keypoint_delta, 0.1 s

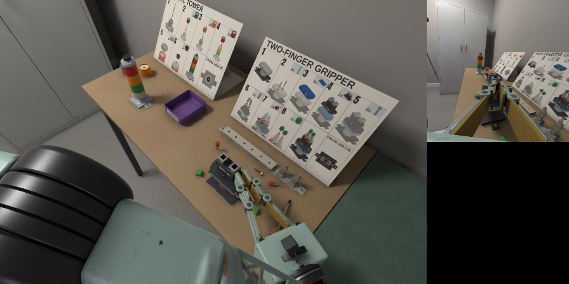R 72 564 290, -37 11 92, 93 1 37, 9. Base. Camera 687, -1 80 60, 100 1 0

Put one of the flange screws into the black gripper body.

R500505500509500503491500497 B500500500
